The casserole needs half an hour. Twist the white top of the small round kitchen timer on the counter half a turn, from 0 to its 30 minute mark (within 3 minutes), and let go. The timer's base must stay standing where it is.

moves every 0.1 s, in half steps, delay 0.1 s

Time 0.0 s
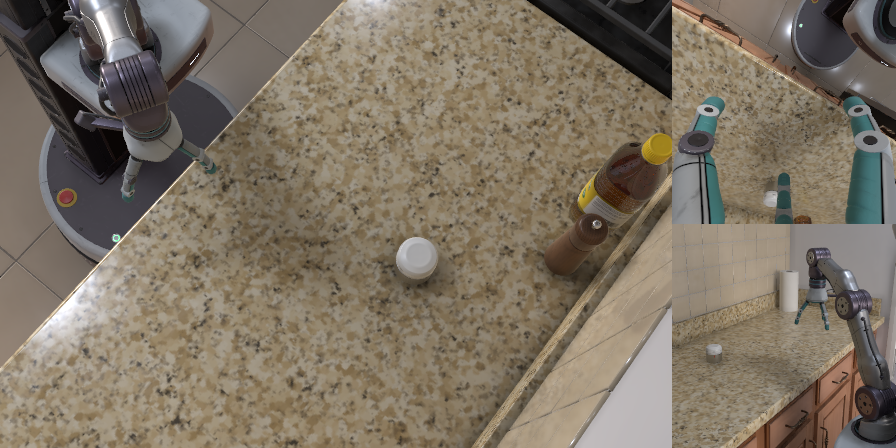C572 R454791370500600499563500578119t500431623i559534623m441534623e435765414

hold
R499496499
R500486500e500486500
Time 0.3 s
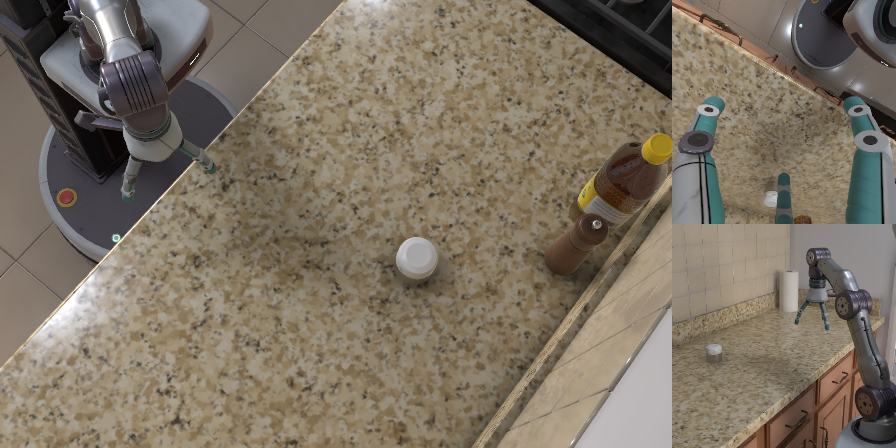C572 R454791370500600499563500578119t500431623i559534623m441534623e435765414

R500472500e500468503
R499460499e499458501
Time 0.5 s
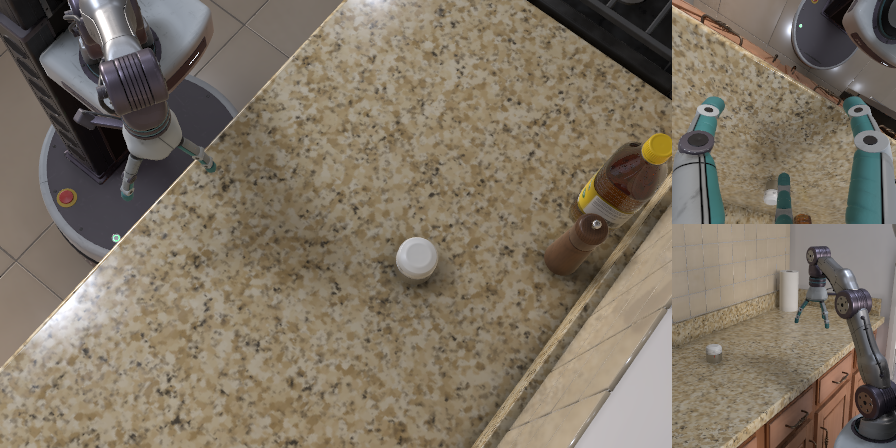C572 R454789370500600499563500578119t500431623i559534623m441534623e435764414

R499450499e502460494
R499444499e502460494
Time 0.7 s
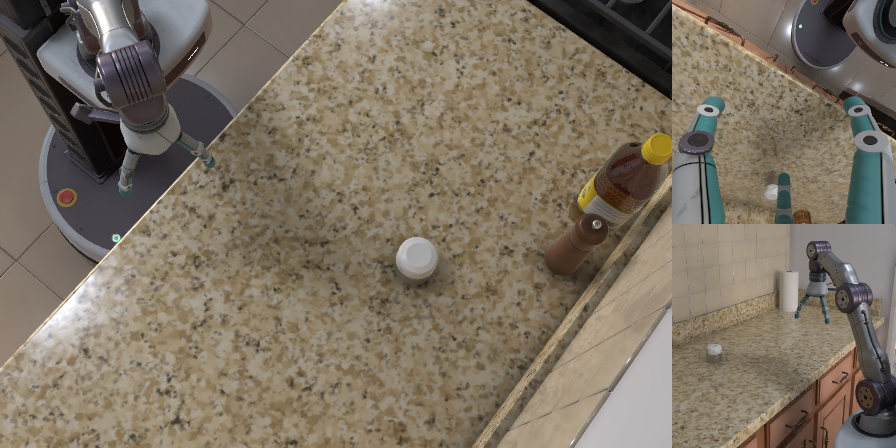C572 R454784370500600499563500578119t500431623i559534623m441534623e435760414

R500448500e501456499
R500454500e499454501
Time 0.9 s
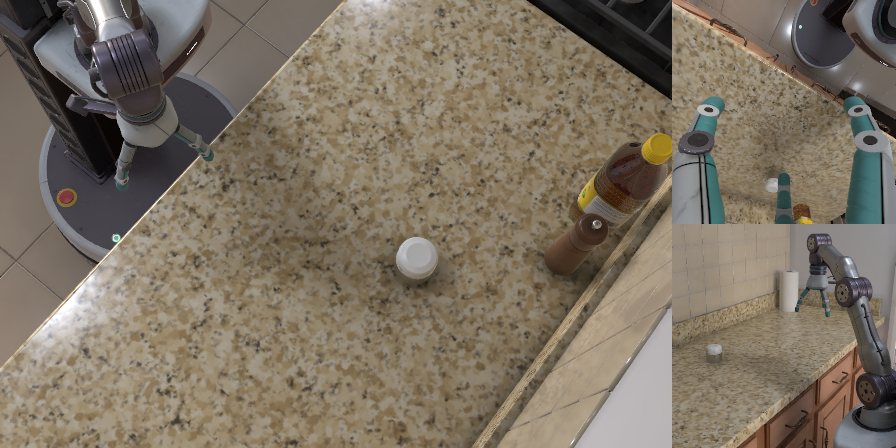C572 R454778370500600499563501578119t500431623i559534623m441534623e435755413

R499454499e499454501
R499452499e499454501
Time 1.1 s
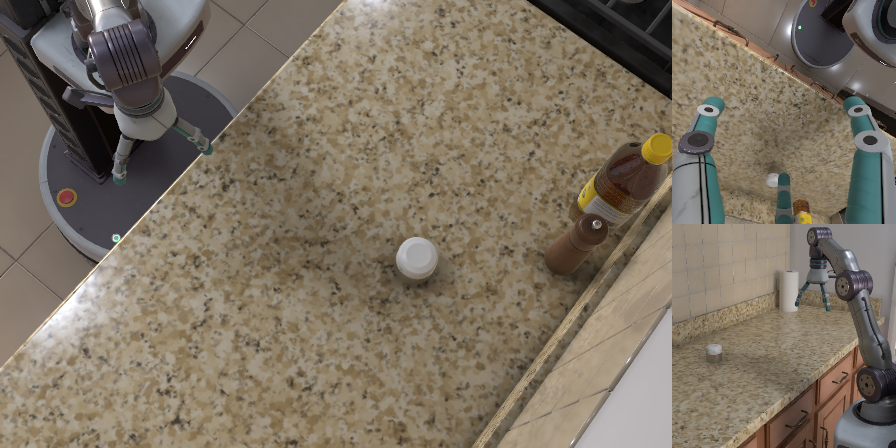C572 R454773370500600499563500578119t500431623i559534623m441534623e435750413

R499452499e499454501
R499452499e499454501
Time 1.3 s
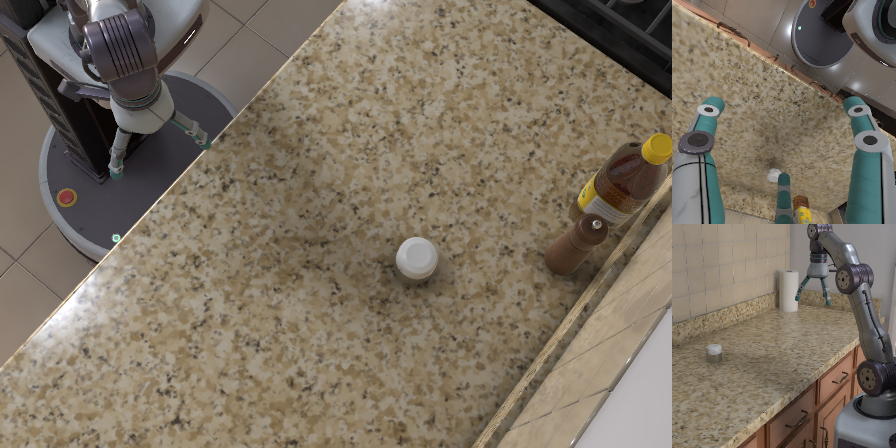C572 R454768370500600499563501578119t500431623i559534623m441534623e435745413

R499454499e500454500
R500456500e500456500
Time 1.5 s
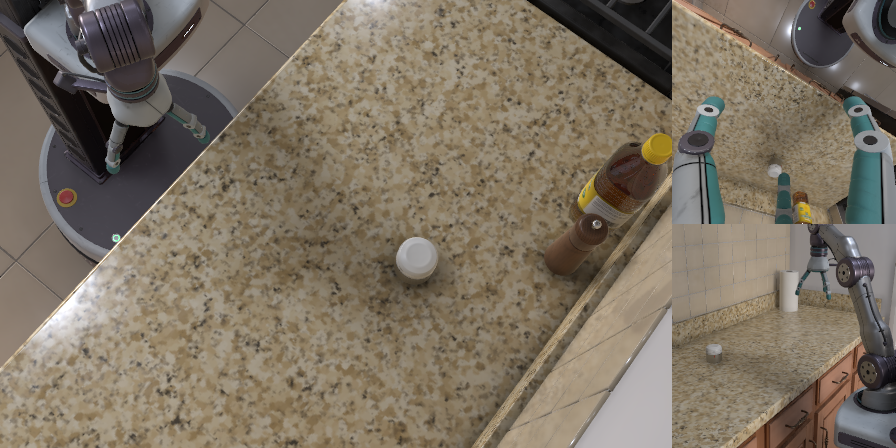C572 R454763370500600499563501578119t500431623i559534623m441534623e435740413

R500462500e499454504
R499472499e498458509
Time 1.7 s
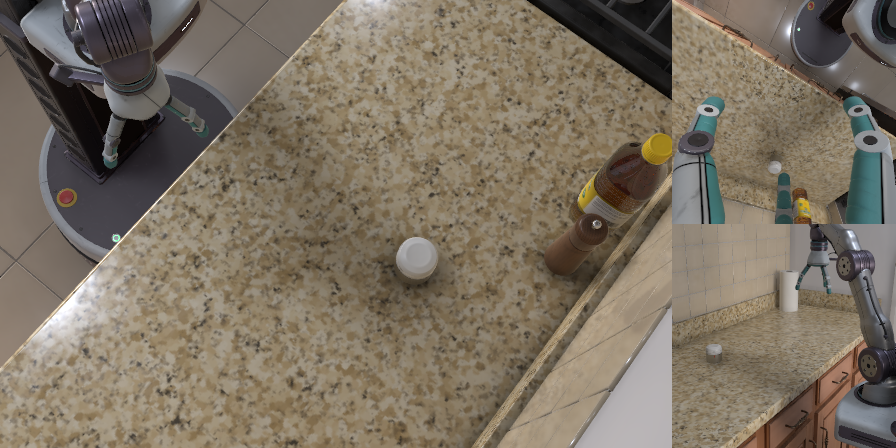C572 R454760370500600499563500578119t500431623i559534623m441534623e435735413

R499486499e498476506
hold
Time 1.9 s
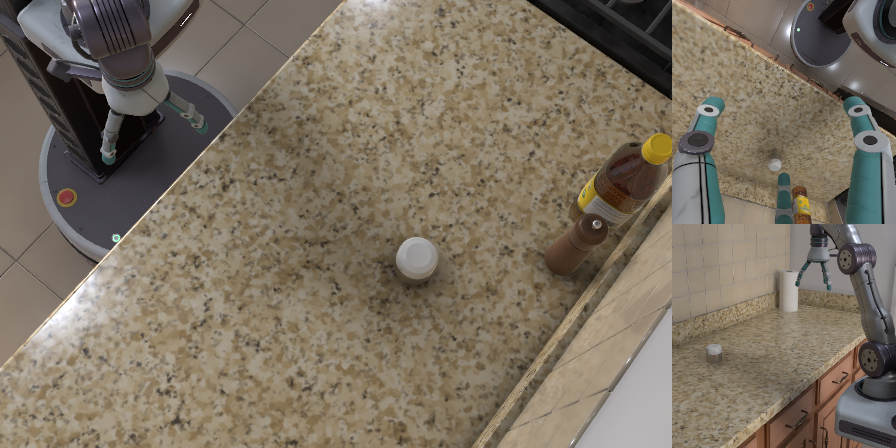C572 R454756370500600499563500578119t500431623i559534623m441534623e435731414

hold
hold
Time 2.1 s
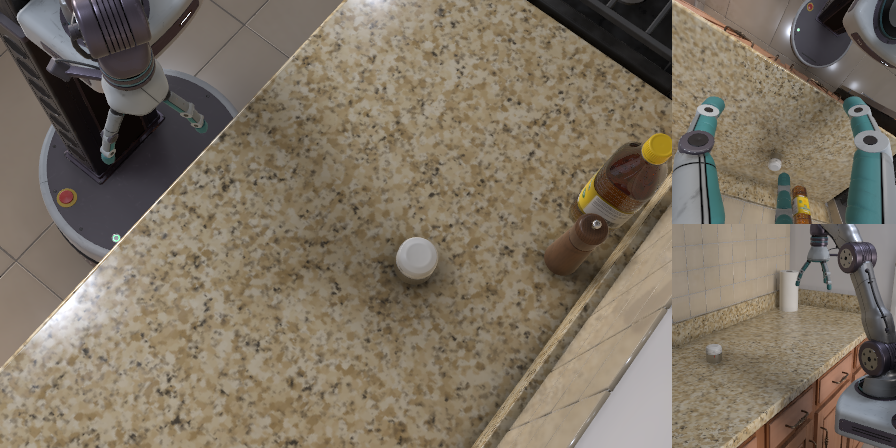C572 R454756370500600499563500578119t500431623i559534623m441534623e435730414

hold
R518510498496490499500t500508500i492495500m508495500
R541520493493478496500t500512500i490494500m510494500
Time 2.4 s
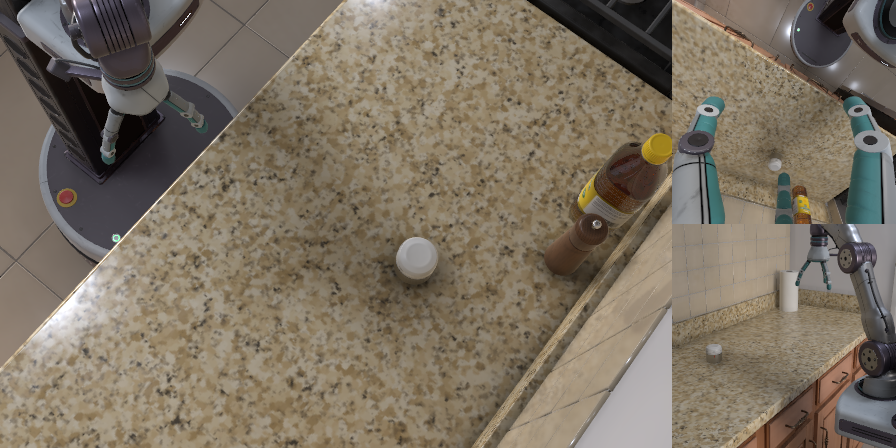C572 R454756370500600499563500578119t500431623i559534623m441534623e435730414

R565532491488464495500t500511500i490494500m510494500
R581542487484456494500t500509499i491495499m509495499
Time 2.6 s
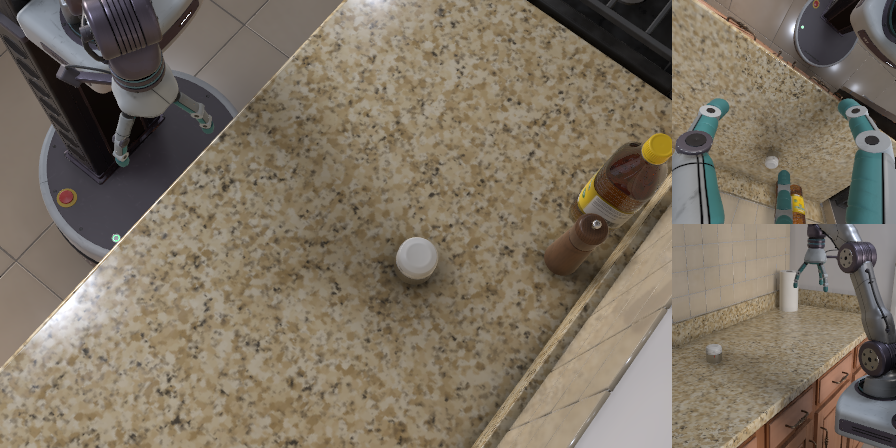C572 R458758369501600497556502583109t500438624i553530624m447530624e436729415

R591546485483454493500t500506500i491495500m509495500
R594546485481456491500t500505500i490494500m510494500
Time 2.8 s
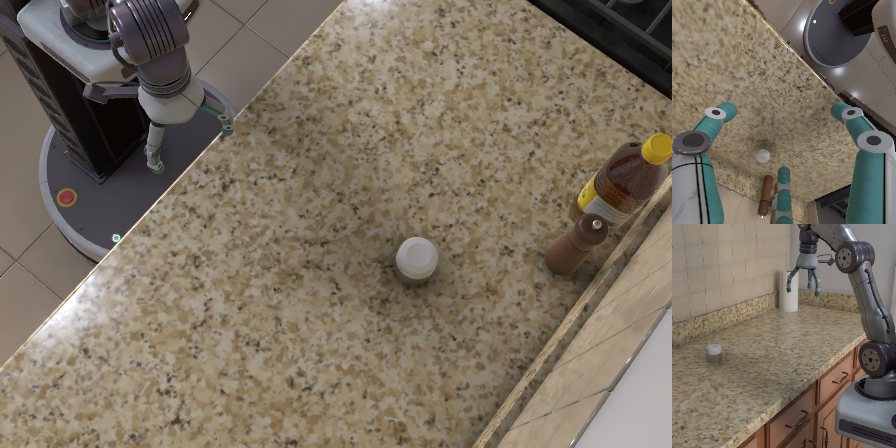C572 R467763368504600492543505590097t500444623i548528623m452528623e438729417

R594548485481458491500t500505500i490494500m510494500
R593548483481460491500t500506500i490494500m510494500
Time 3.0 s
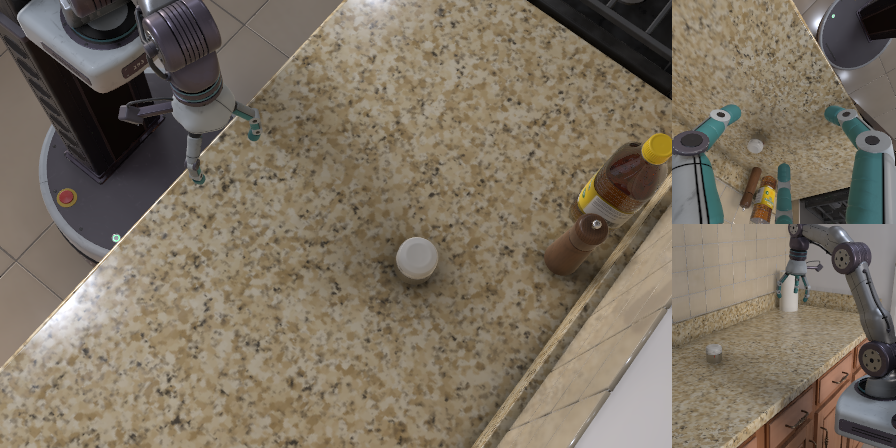C572 R474766366507599488531509595089t500447623i544525623m456525623e441730418

R592548480481460491500t500508500i490494500m510494500
R592550480481462491500t500509500i490494500m510494500
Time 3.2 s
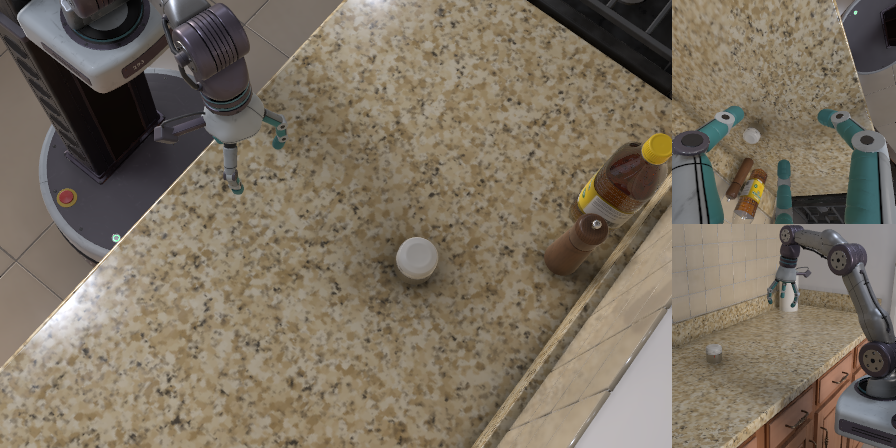C572 R487773364514597482513516598075t500451623i536521623m464521623e444731417

R592550480481464491500t500509500i490494500m510494500
R590552481481466491500t500508500i489494500m511494500
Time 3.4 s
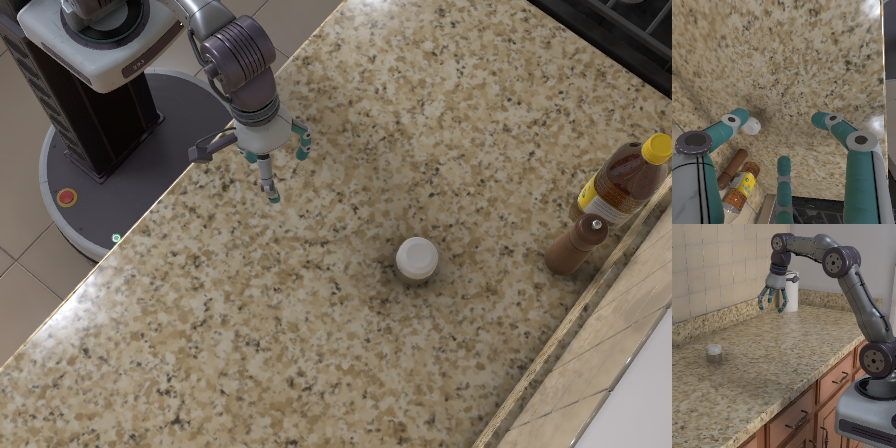C572 R494777362518596479503520598067t500454623i532519623m468519623e448733416

R589552478478466491500t500512500i489494500m511494500
R588554476478468491500t500512500i489494500m511494500
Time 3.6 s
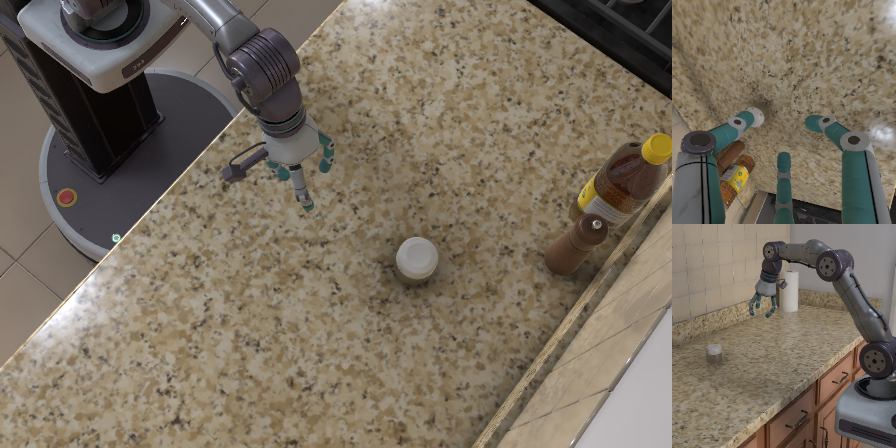C572 R506784360524594475488528595051t500461623i525515623m475515623e452736414

R585554474478470491500t500512500i489493500m511493500
R585556471478472491500t500513500i490494500m510494500
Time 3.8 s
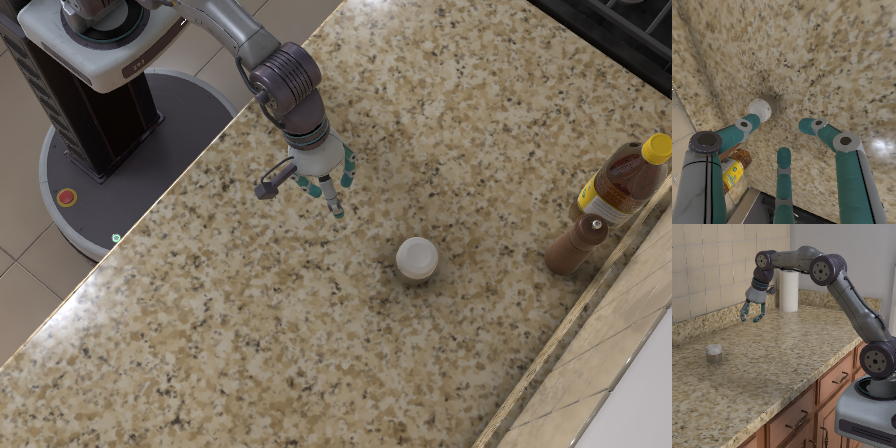C572 R514788358529592472480534592041t500466623i521512624m479512624e456739413

R582558468478474491500t500513500i494497500m506497500
R579558466478474491500t500513500i496498499m504498499
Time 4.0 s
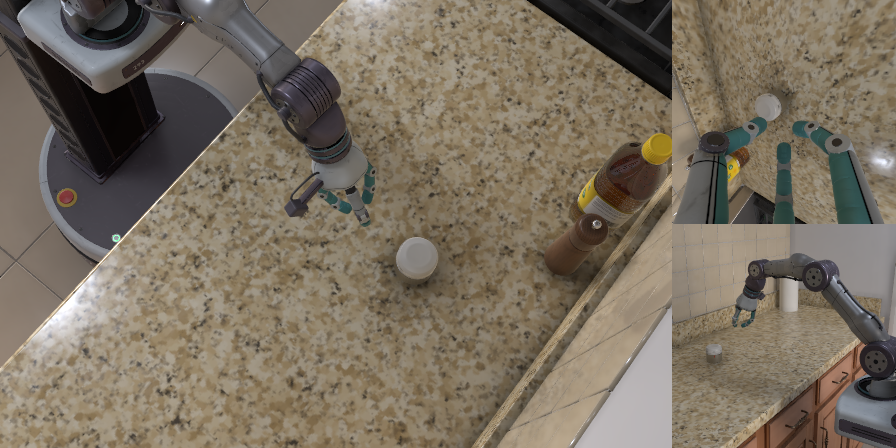C572 R525795354536588468470543585023t500475623i513508624m487508624e461744410

R563552465480480493500t500503498i494497497m506497497
R548544470484484494500t500508496i485491492m515491492
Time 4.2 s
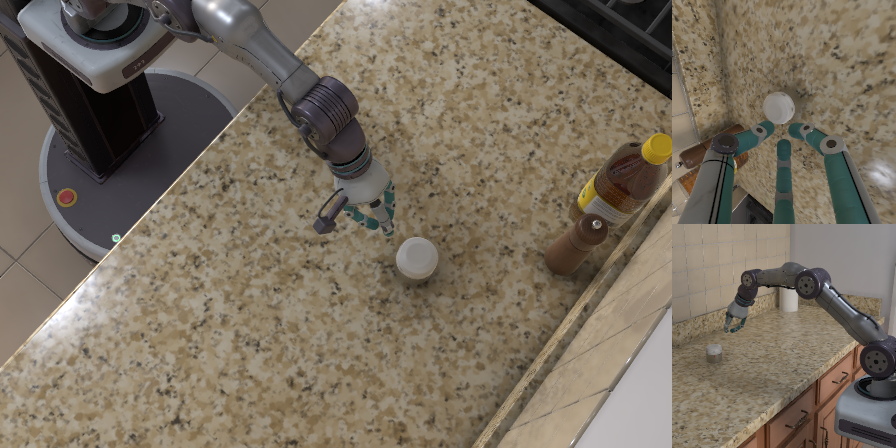C572 R534802351541585465463550578014t500484624i511506624m489506624e466751407

R529528480488490495500t500505500i496498500m504498500
R513514488493494496500t500502501i499499502m501499502
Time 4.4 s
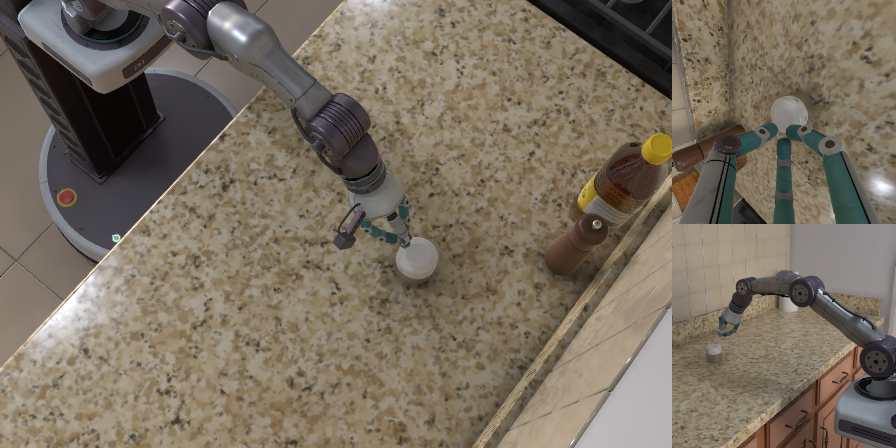C572 R540807348544582463459555573005t500486622i506503621m494503621e470757405

R504504493t500501502i499499502m501499502
R500502497t500504500i497498500m504498500
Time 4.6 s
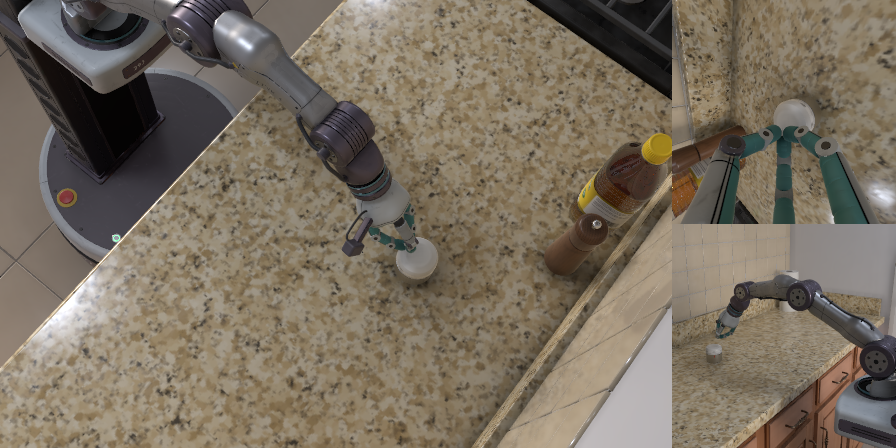C572 R542809347546580462458557570002t500490622i506503623m494503623e471759405

Rt500504500
Rt500505500m503498499
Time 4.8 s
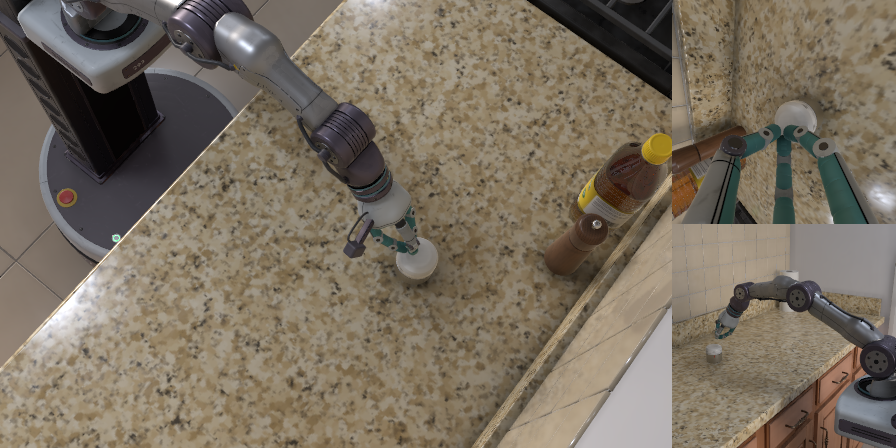C572 R542809346546580461458558570002t500490623i506503624m494503624e471760404

Rt500504500i497498499
Rt500505500
R494496500t500504498i492496496m508496496
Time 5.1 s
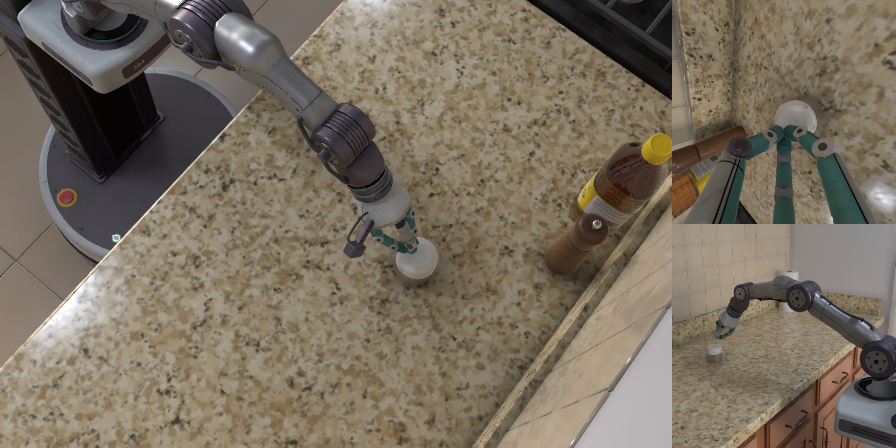C572 R542809346546580461458558570000t500493624i506503624m495503625e471760404

R493496499
R494498498500500500500t500504497
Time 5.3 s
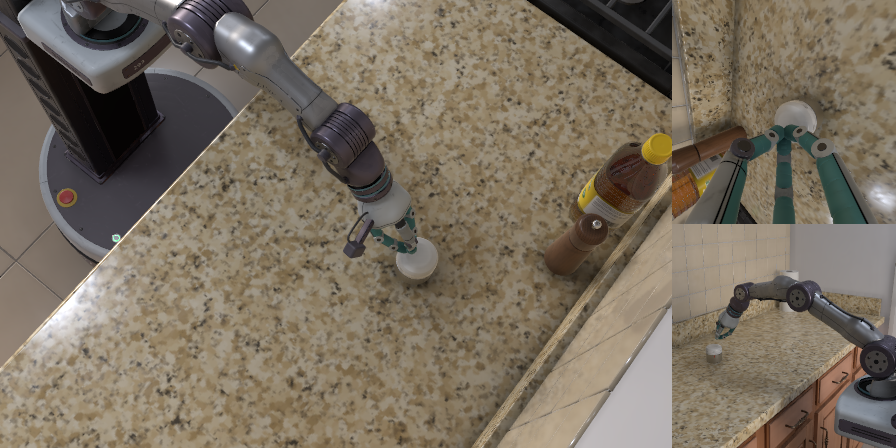C572 R542809346546580461458558570000t500494624i505503625m495503625e471759404

R496498499
hold
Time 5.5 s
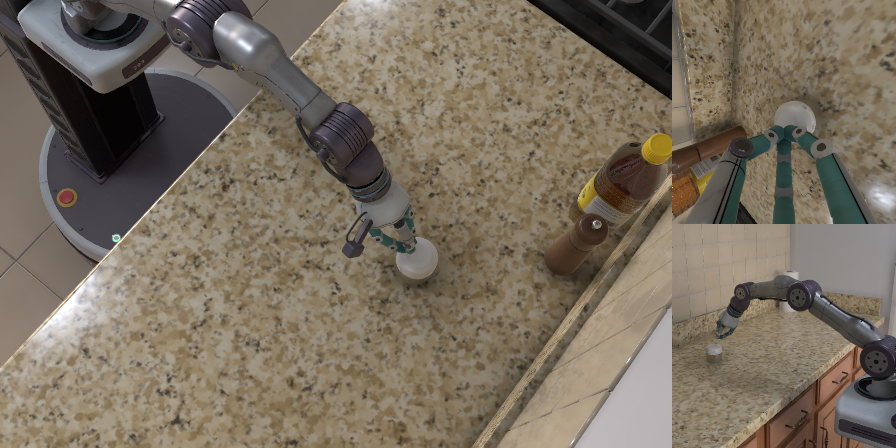C572 R542809346546580461458558570000t500494623i505503624m495503624e471759404

hold
R508512497
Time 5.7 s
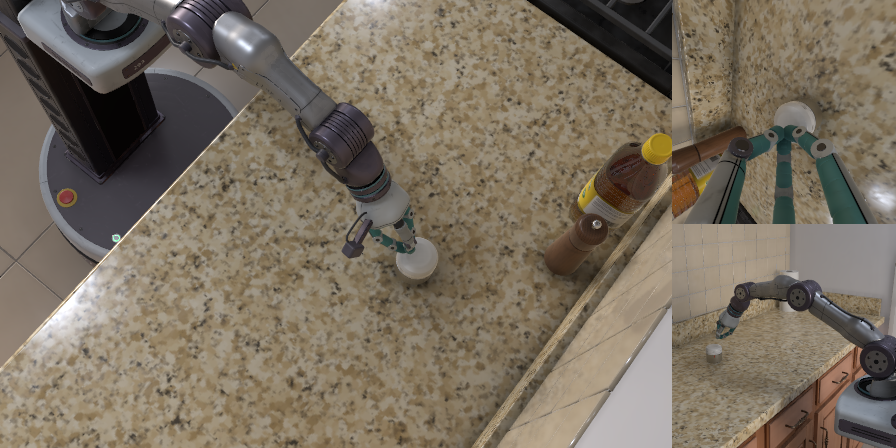C572 R542809346546580461458558570000t500494623i505503624m495503624e470759404

R518526492m507496496
R518532489499500499500
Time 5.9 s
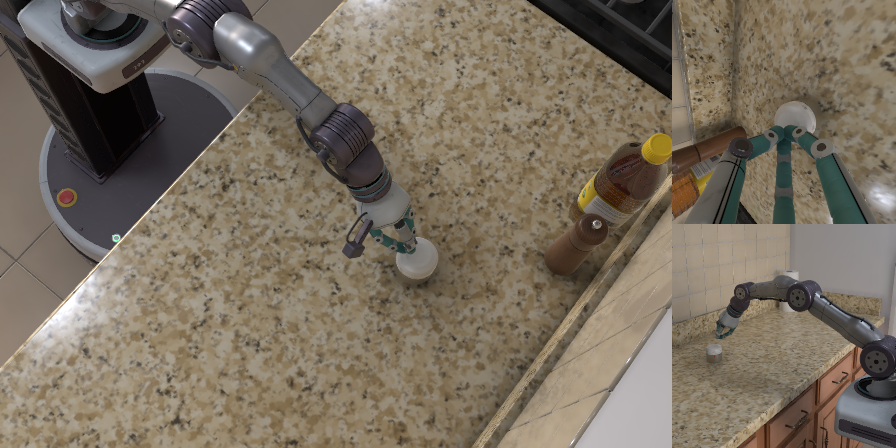C572 R542810346546580461458558570000t500494623i505503624m495503624e471761404

R511528491
R504522496
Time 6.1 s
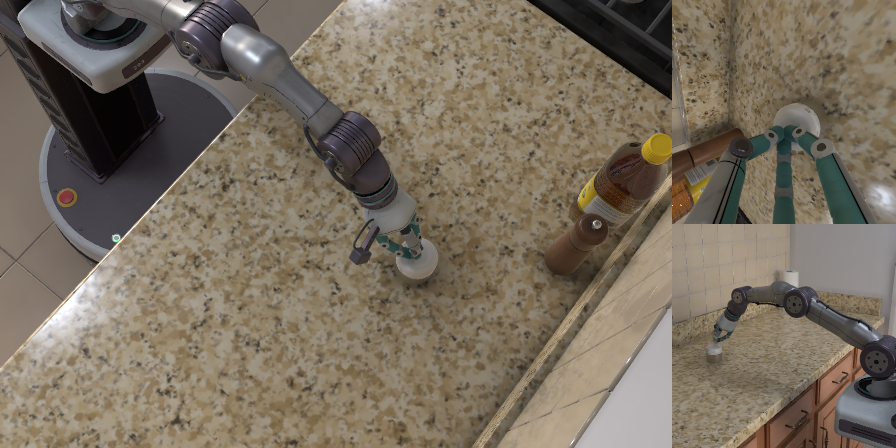C572 R545813345546580462458558570000t500494623i505503624m495503624e473765403

R501518499
R500518500500500500500i494497496m506496496
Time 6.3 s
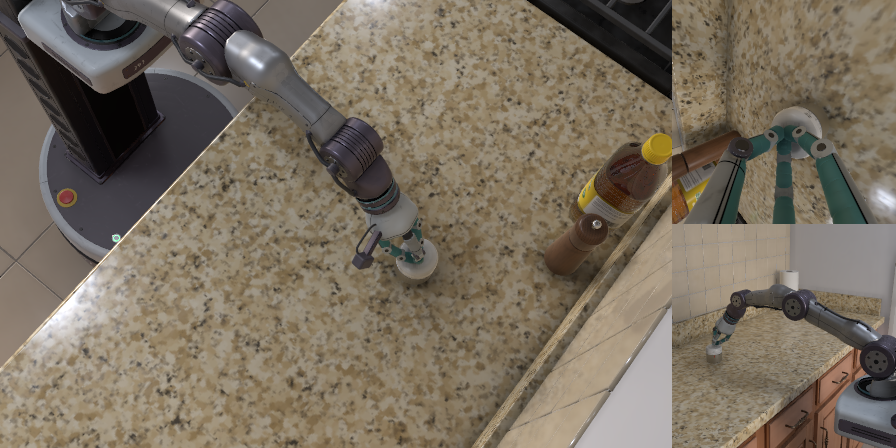C572 R546816344547579461459559570000t500494623i504503624m495503624e474767402

R500520500503502500500
R500520500510514495500
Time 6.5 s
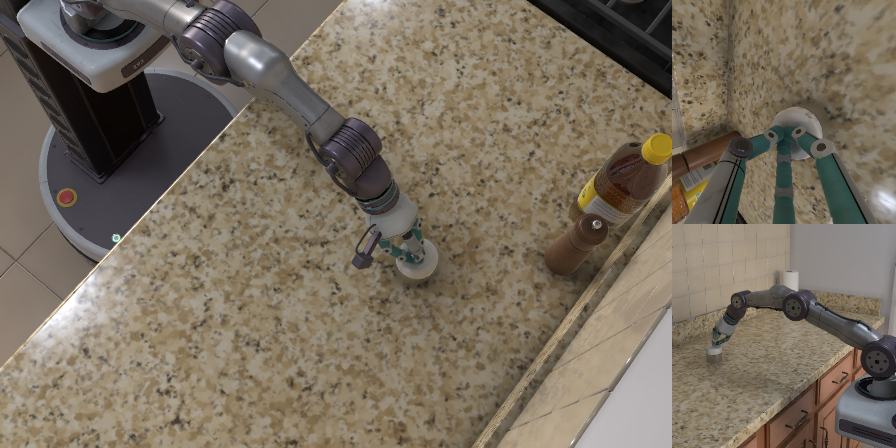C572 R546816344547579461459559569000t500493623i504502624m495503624e474768402

R500518503519530488500i495497497
R499518504534554474500m505497497
